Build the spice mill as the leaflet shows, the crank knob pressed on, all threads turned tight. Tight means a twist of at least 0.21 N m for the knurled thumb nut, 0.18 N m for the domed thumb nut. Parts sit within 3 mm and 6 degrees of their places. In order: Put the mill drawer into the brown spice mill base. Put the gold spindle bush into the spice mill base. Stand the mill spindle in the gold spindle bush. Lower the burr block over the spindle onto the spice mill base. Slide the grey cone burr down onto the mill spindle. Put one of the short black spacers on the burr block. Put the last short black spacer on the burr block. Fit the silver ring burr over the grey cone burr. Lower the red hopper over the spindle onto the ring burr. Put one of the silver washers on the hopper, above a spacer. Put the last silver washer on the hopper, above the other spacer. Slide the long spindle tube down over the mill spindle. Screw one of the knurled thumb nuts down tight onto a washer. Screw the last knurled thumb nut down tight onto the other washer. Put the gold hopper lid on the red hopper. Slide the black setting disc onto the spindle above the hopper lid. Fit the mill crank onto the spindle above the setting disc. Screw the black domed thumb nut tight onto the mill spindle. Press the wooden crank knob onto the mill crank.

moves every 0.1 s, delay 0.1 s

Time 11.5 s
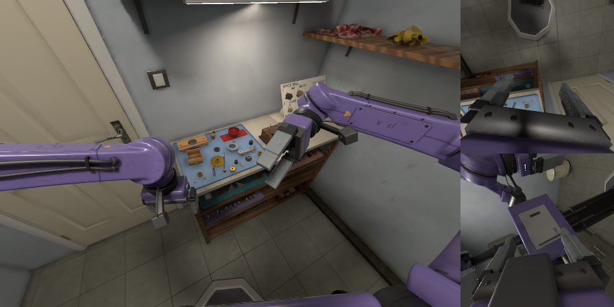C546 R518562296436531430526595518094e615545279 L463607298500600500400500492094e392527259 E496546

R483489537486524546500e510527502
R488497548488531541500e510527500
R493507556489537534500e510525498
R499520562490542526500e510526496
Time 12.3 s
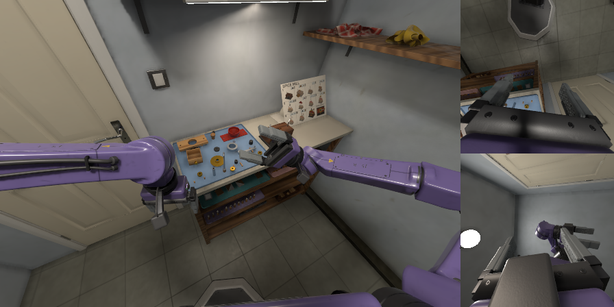C546 R513570329409458498458590509094e621562279 L463607297500600500400500492094e392527259 E496546

R517571540490535490500
R519574530489530487500
R519573521489525485500e506511492
R517569512489520484500e505510492
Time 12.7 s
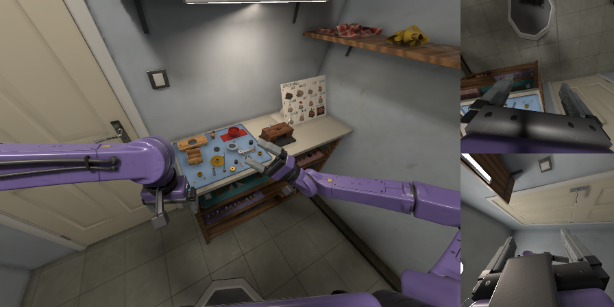C546 R519594343413470539472595512094e624570276 L463607297500600500400500492094e392527259 E496546

R515563505490516484500e504509493
R513556500491512485500
R511546497493509487500
R509536496494506490500
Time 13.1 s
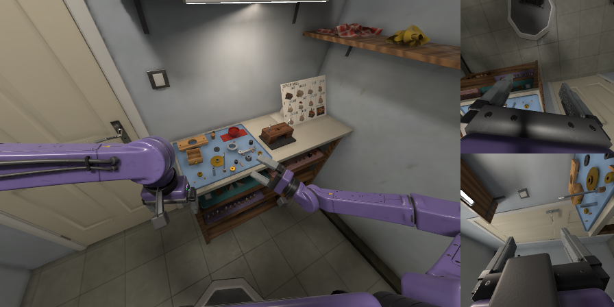C546 R524615345418490557492600505094e626573273 L463607297500600500400500492094e392527259 E496546

R506525496496504493500
R504514497497502496500
R501506499
hold
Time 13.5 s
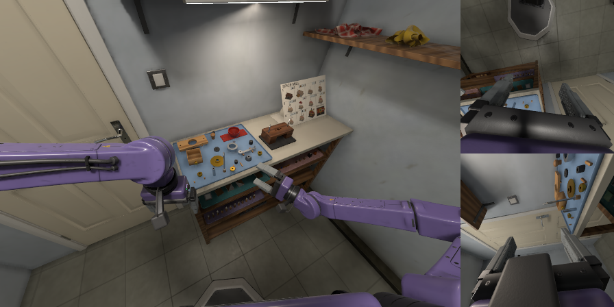C546 R526624344421500561500600500094e626575272 L463607297500600500400500492094e392527259 E496546

hold
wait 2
B500500496
B500500487
B500500475
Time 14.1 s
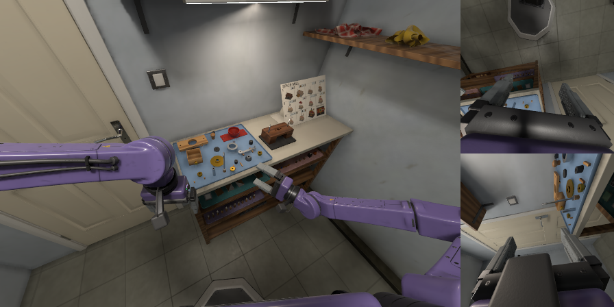C546 R526624344421500561500600500094e626574272 L463607297500600500400500492094e392527259 E496546

R502500499 B500500464
B500500455
B500500446
L501500500 B500500437
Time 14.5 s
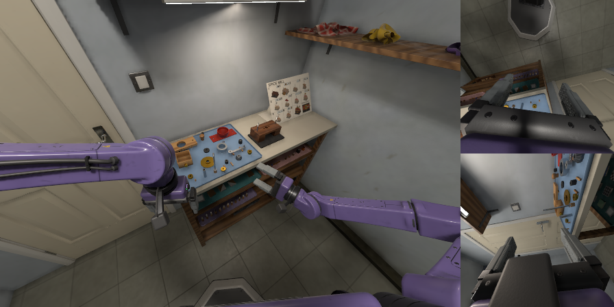C546 R527624344421500561500600500094e628574269 L463607297500600500400500492094e393527261 E496546

B500500430
R501500500 B500500425
B500500421
B500500418
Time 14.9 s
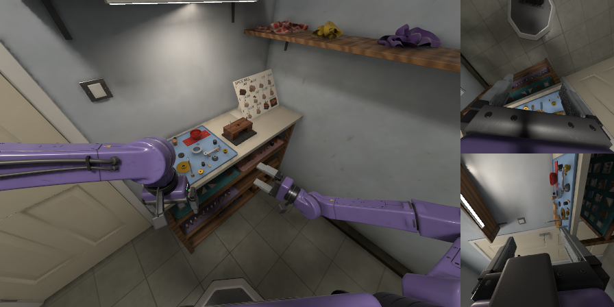C546 R527624344421500561500600500094e627574272 L463607298500600500400500492094e393527259 E496546

B500500417
B500500417
B500500419
B500500423
